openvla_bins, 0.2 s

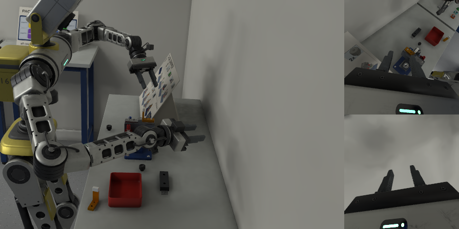R 84 62 1303, 80 -3 60, -49 -62 62, 45. L -94 -124 1614, 36 89 -27, -83 18 -53, 45. Base. Camera 821, 8 -90 -42

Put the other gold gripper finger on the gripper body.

120 108 110 88 154 59 105 128 128 128 128 128 128 105 128 128 128
